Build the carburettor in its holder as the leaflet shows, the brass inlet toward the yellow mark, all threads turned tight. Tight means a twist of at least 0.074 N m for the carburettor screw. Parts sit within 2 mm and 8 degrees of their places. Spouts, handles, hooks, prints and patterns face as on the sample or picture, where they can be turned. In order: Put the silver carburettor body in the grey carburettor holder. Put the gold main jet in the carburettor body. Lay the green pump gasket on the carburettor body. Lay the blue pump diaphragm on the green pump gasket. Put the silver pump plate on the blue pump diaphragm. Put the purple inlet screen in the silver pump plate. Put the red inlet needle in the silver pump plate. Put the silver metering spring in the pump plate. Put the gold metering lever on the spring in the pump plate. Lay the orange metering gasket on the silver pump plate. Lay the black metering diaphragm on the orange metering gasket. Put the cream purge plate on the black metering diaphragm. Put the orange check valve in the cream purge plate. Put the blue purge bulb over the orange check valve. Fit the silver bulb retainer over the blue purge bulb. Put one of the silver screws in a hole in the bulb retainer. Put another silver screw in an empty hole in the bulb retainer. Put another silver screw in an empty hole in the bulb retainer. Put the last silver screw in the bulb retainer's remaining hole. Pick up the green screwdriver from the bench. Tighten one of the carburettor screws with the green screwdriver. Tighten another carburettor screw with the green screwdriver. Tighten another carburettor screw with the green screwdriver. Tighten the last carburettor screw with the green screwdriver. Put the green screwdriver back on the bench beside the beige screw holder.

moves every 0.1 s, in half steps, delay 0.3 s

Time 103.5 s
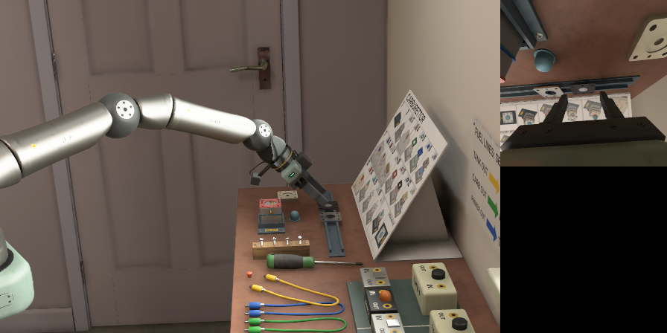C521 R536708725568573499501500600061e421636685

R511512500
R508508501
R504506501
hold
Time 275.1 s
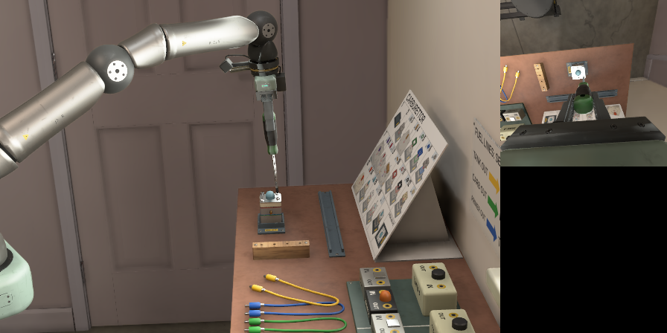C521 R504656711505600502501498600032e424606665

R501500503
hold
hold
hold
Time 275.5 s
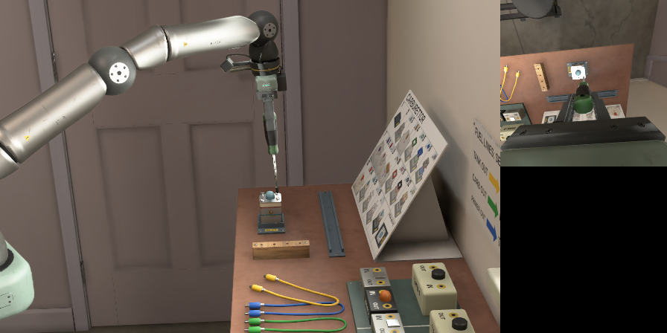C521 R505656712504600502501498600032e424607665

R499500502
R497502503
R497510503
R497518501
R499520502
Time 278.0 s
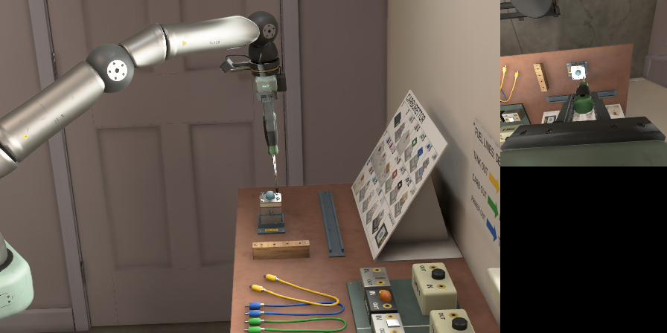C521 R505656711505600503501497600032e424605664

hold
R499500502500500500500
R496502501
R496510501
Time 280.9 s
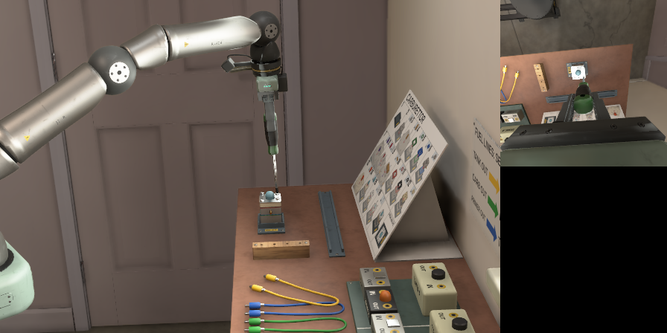C521 R505656711504600504501496600032e425606664

R496502499
R498510499
R498518499
R500520500
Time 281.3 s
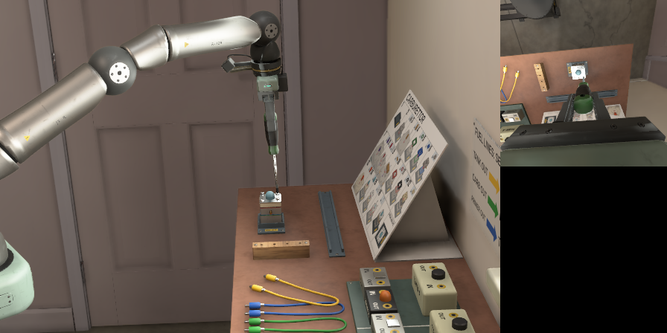C521 R505656711504600503501496600032e424606664

hold
hold
R500506500
R500494500
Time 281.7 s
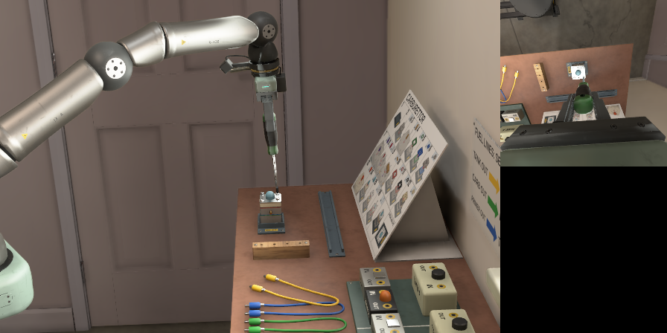C521 R505656711505600504501496600032e423604664

R500490500
hold
hold
hold
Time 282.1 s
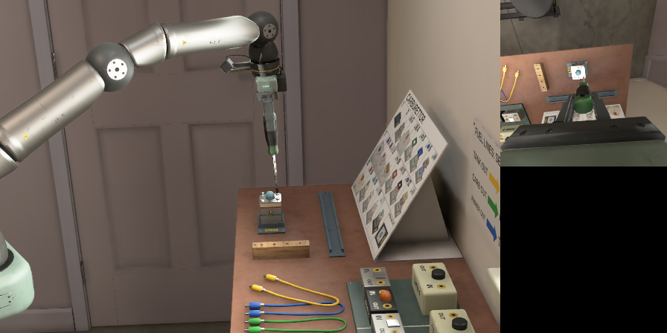C521 R505656711504600503501497600032e424605664

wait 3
R499494502500492500500
R501492504498478499500
R501494503499442497500
R501498498497406497500
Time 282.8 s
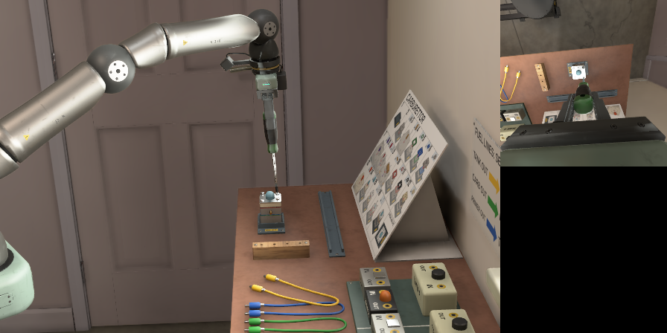C521 R505655711504600503501497600032e424605664

R499496496495390496500
R501500498494386498500
R503500499494386498500
R503498499495386496500
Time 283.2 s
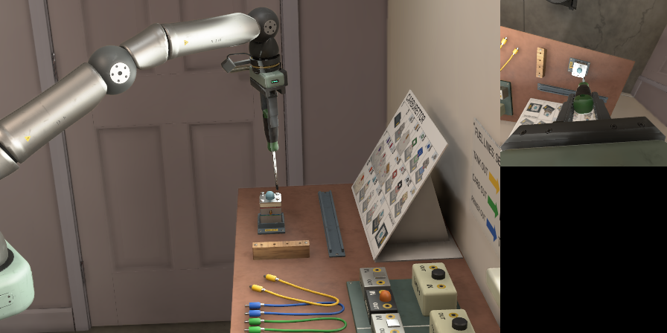C521 R505654711504600503469498595032e425606664

R502498501495386496500
R502498501495386496500
R502500501495386496500
R499498502497386497500
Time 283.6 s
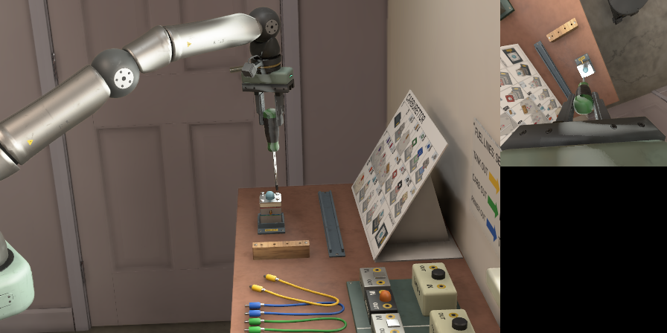C521 R505654711504600503404503526032e426607662

R501498503496386499500
R502500501494386498500
R501500503495384496500
R499500502497392497500
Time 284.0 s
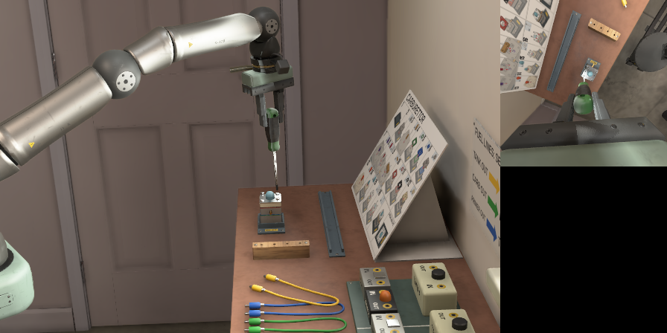C521 R505654711504600503419505442032e427608661

R500512500499436497500
R500520500498478499500
R498510499
R499506502500500500500
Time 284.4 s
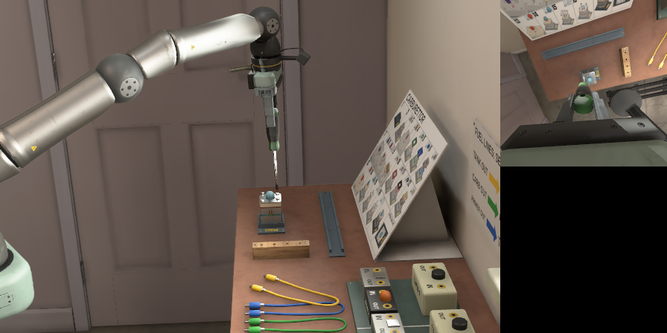C521 R506654711504600503491503400032e428610661

hold
hold
R500506500502542501500
R501506498504576501500
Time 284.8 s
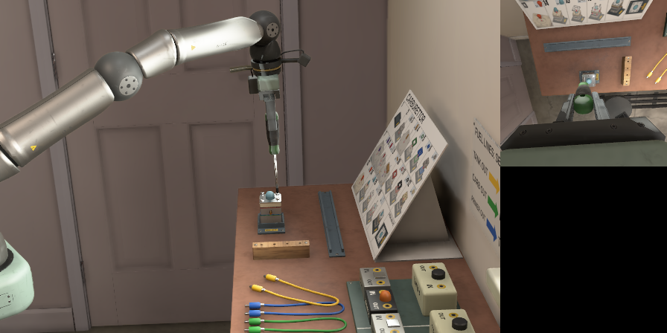C521 R506656711504600502501502400032e428608660

R500506500503554503500
hold
R499506502500504500500
hold
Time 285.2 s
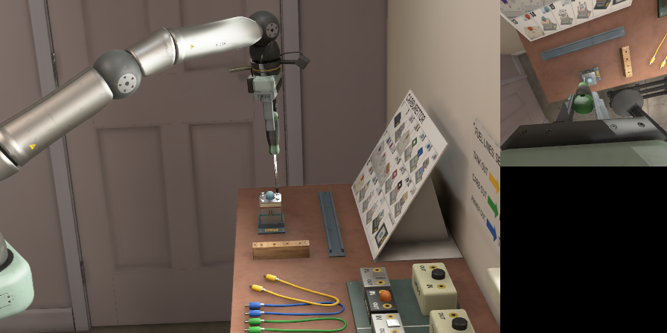C521 R506656711505600503473504404032e428607660

hold
R502506501501548503500
R500506500505594504500
R498506499505608504500
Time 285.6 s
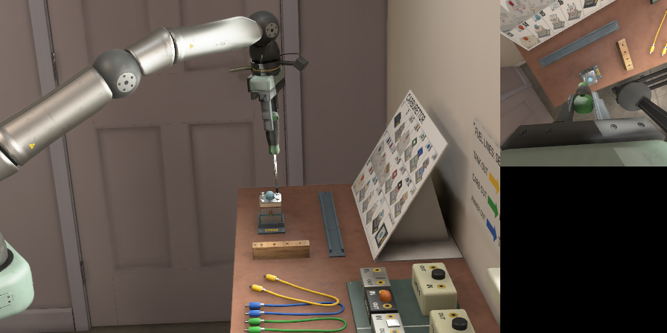C521 R505656711505600503466504406032e427607660

R498506499505602504500
R500504500503564503500
hold
R499504502500504500500
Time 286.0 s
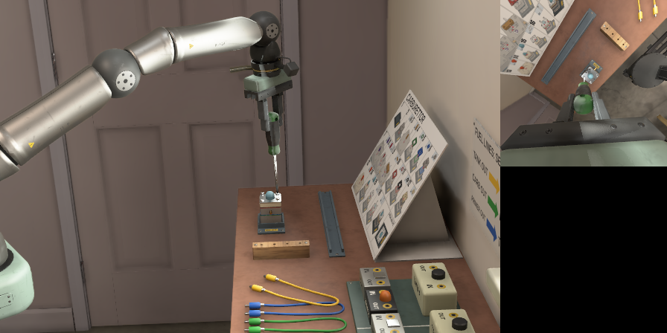C521 R505656711504600503421505439032e427607661

hold
hold
R500506500501538503500
R500506500503568503500
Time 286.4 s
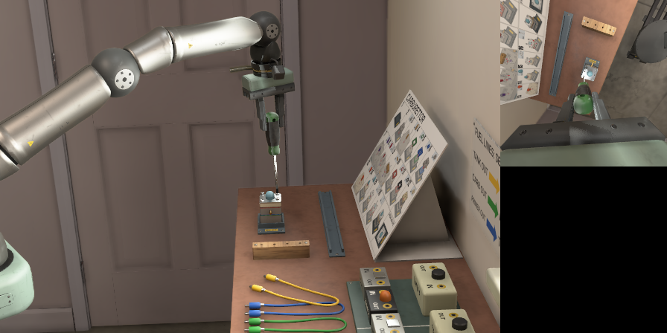C521 R505656711504600503407505463032e427606661

R499506502501548503500
R499506502500518500500
hold
hold
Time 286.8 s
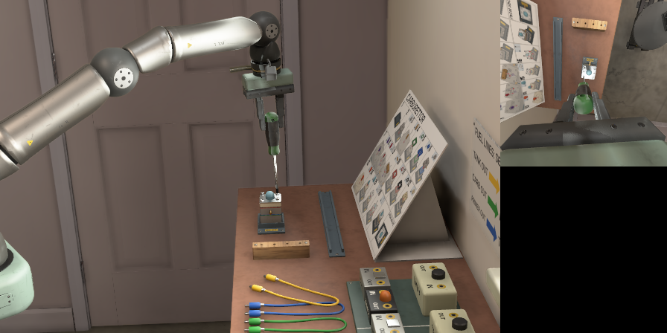C521 R505656711504600503401505488032e426606662

R500506500503538503500
R500506500503568503500
R499506502501548503500
R499506502502518501500
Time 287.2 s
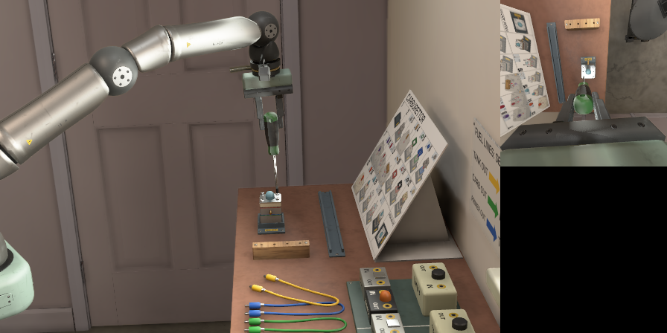C521 R505656711505600503400505495032e426606662

hold
hold
R499506502501538503500
R499506502503568503500
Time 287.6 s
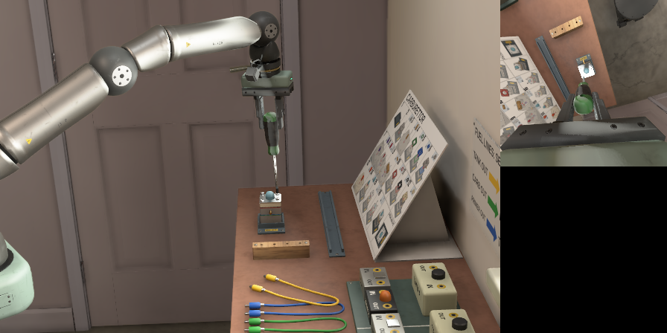C521 R505656711504600503404504527032e425606662

R499506502503550503500
hold
hold
hold
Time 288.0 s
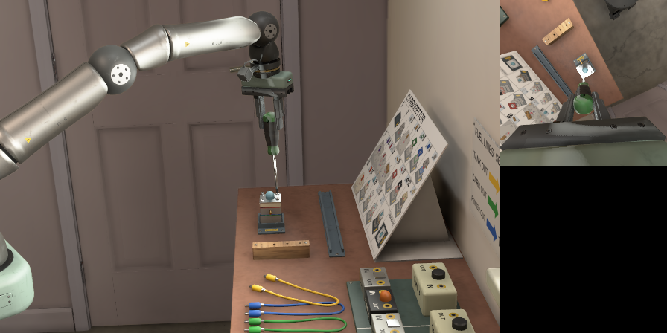C521 R505656711504600503414502552032e425605663

R499506502502538501500
R499506502503568503500
R499506502503550503500
hold
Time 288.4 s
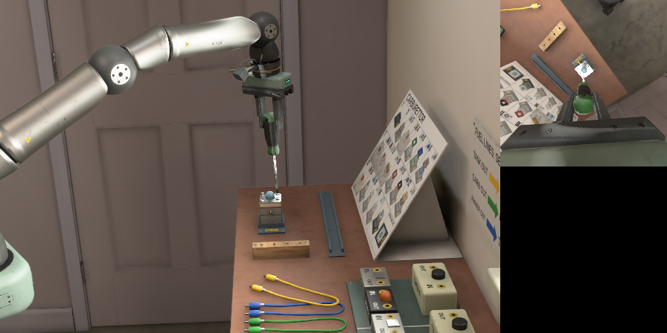C521 R505656711504600503418502558032e425606663

hold
hold
R499506502502538501500
R499506502503570503500
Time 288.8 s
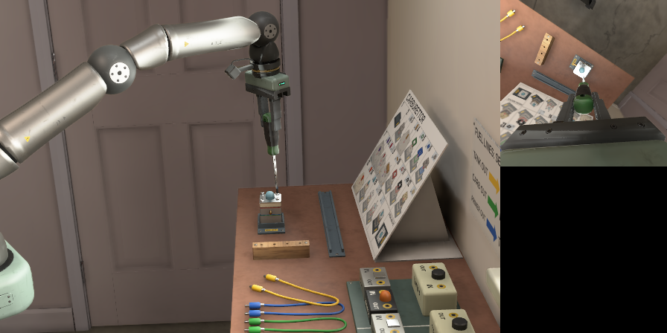C521 R505656711504600503441500581032e425605664

R499506502503550503500
R499506502502518501500
hold
hold
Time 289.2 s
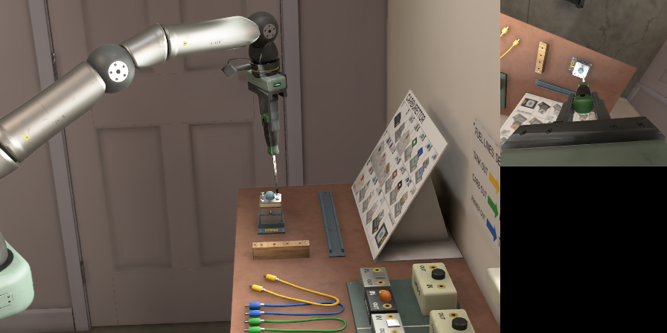C521 R505656711504600503464499593032e424606664

R499506502503538503500
R499506502503568503500
R499506502503550503500
hold
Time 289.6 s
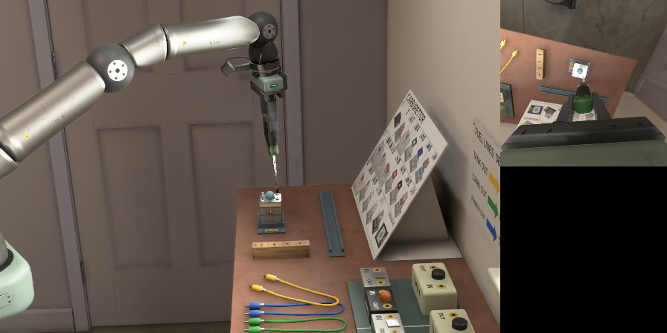C521 R505656711505600503471499596032e424605664

hold
R499506502500502500500
hold
hold
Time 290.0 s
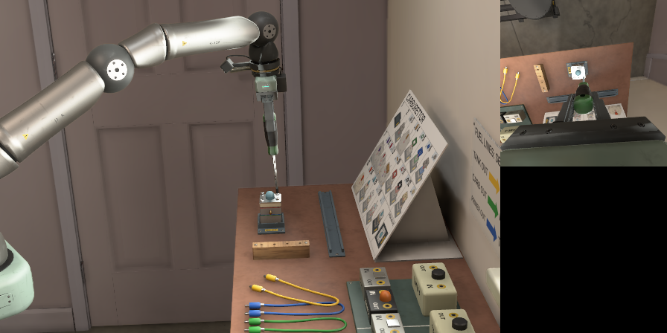C521 R505656711504600503503497600032e424605665

R501506503503538503500
R501506503503570503500
R499506504501550503500
R499506502502518501500
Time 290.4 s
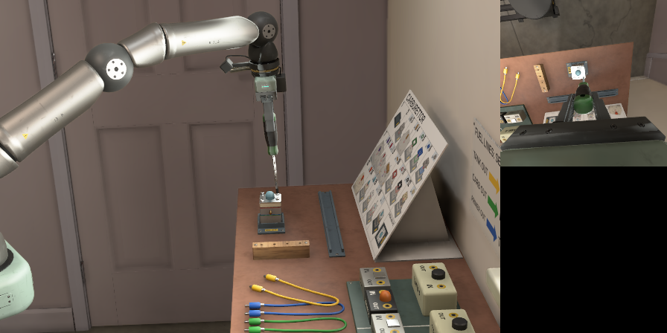C521 R505656711505600503504497600032e423605665

hold
hold
R501506503501538503500
R501506503503570503500
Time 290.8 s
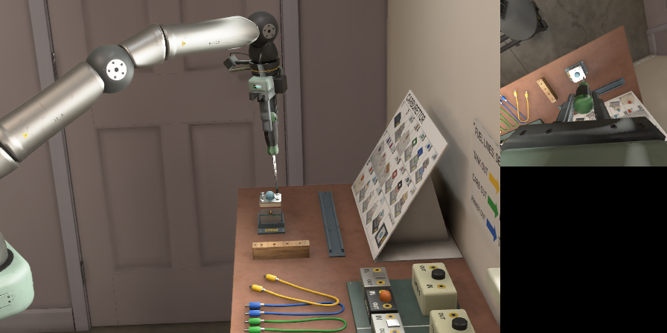C521 R505656711505600503535496593032e423605666

R499506502504550501500
R499506502502518501500
hold
hold
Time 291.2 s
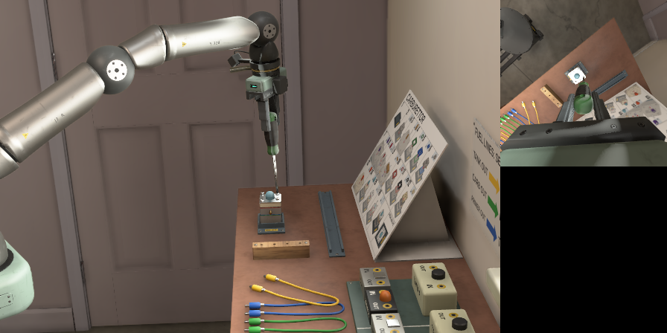C521 R505656711504600503553495585032e423606666

R499506502504540501500
R501506503503570503500
R501506503503550503500
R502506501502526501500
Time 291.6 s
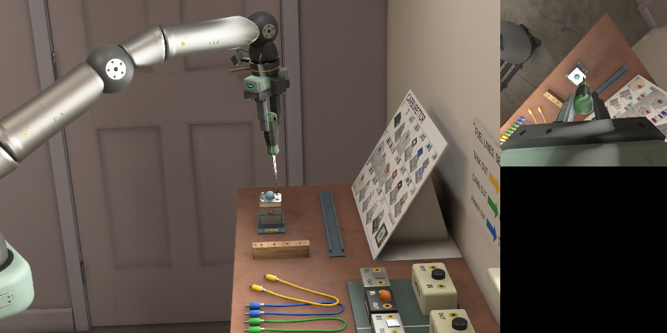C521 R505656711505600503564495577032e423606666

hold
hold
R500502500500502500504
R501498498500492500500
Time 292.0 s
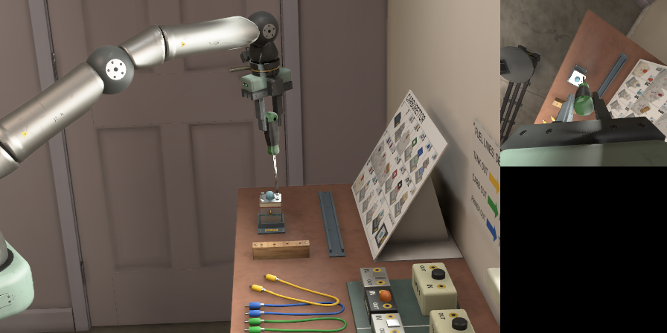C521 R505656712504600503583495555033e423606667

R500490500500494500500
R500480500500488500500
R499480496499450497500
R501488490494410498500
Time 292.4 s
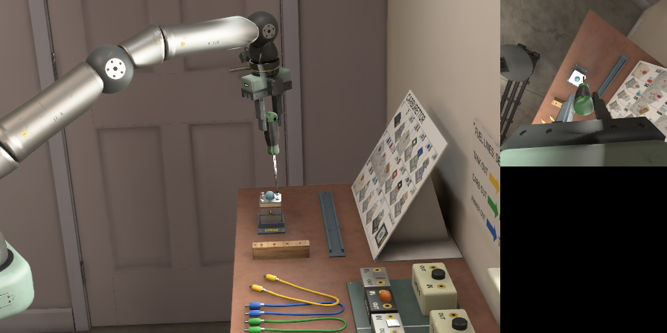C521 R505656712504600503581495558033e423606667

R501490485494392498500
R502492482496388501500
R502490475496386501500
R505496474496386501500
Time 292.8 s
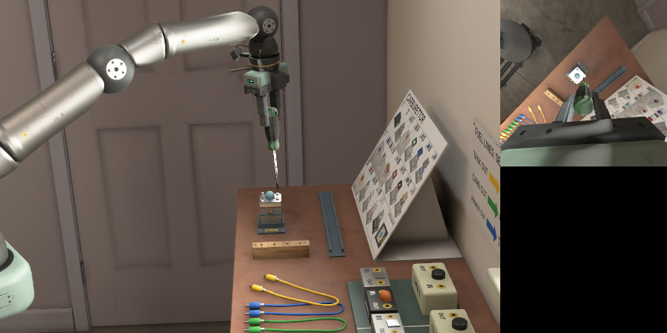C521 R505653711504600503554495584033e424606666

R504500478496388501500
R505502480496388501500
R505504487497388501500
R503506492498388499500
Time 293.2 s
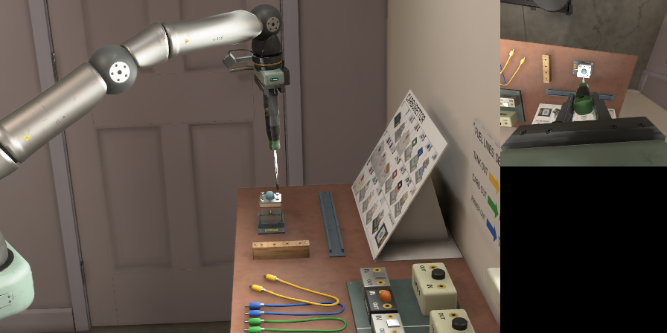C521 R505652706502600502481498598033e426605662

R501504498498386499500
R500498500498386499500
R504500499500388500500
R502498501500388500500
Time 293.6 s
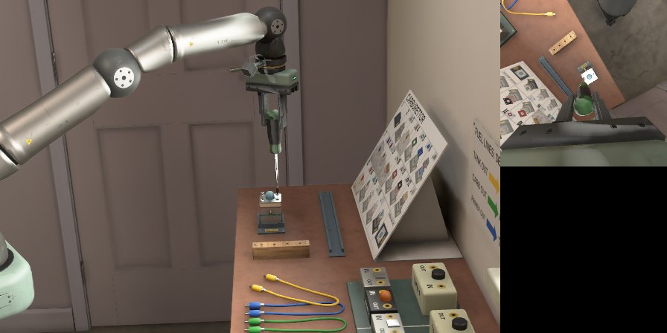C521 R507653703500600501413500549033e427606659

R501500503501386498500
R501500503501386498500
R500502500498388499500
R499506502498396499500
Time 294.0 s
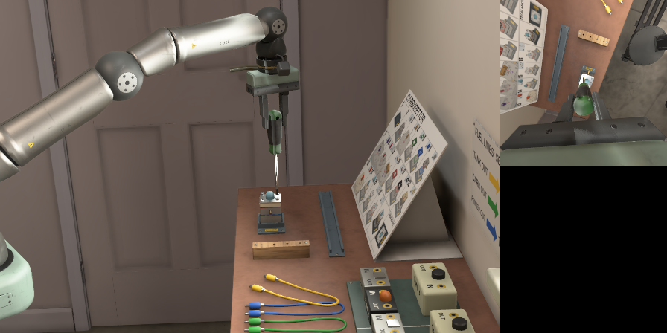C521 R507653702500600500407500464033e429608659

R499512502500436500500
R500516500500478500500
hold
hold
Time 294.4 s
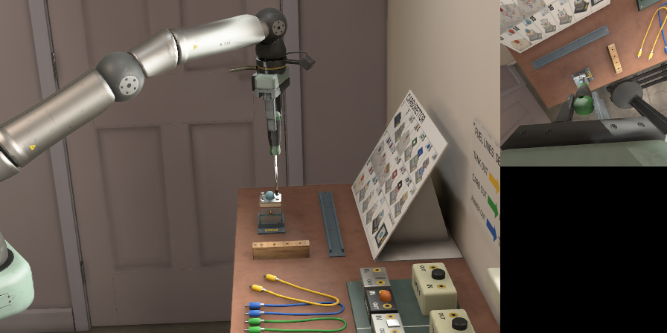C521 R507654703501600500475500403033e429608658

R500506500
hold
R500506500502508501500
R500506500502548501500
R501506498501592503500
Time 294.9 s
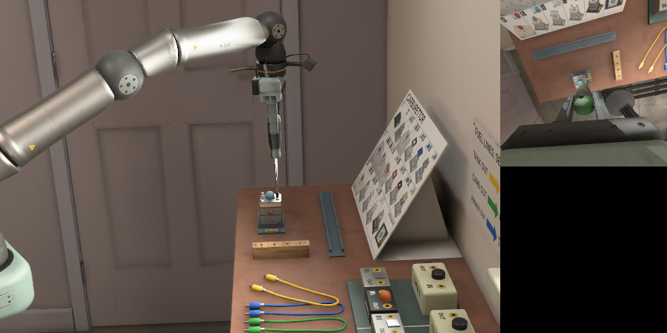C521 R507655703501600500485500401033e429607657

R500506500501610503500
R498506499501612503500
R497506501500614500500
R497506501502614501500
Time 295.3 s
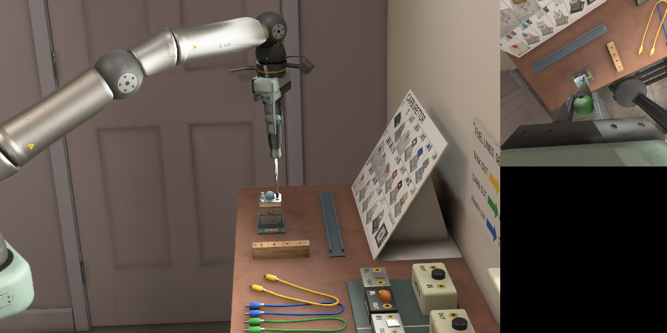C521 R507655703501600500451501413033e429607657

R497506501502614501500
R499506502501614503500
R499506504501614503500
R499506504502614501500
